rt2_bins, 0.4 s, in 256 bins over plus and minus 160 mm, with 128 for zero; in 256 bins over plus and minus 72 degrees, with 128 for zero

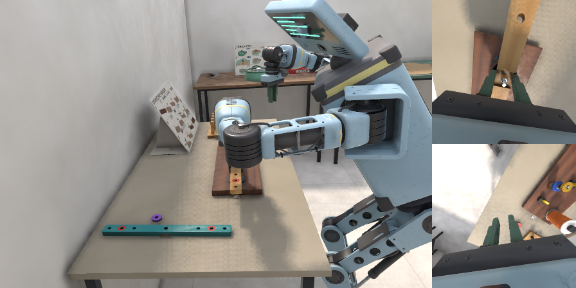R 411 -340 211, 0 1 -100, 50 87 1, 20. L 474 118 100, 0 0 -100, 97 26 0, 35. Base. Camera 181 1138 617, 31 -87 -38, -95 -31 -7

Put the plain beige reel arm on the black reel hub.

0 128 128 128 128 128 128 209 128 128 125 128 128 128 197 128 128 128
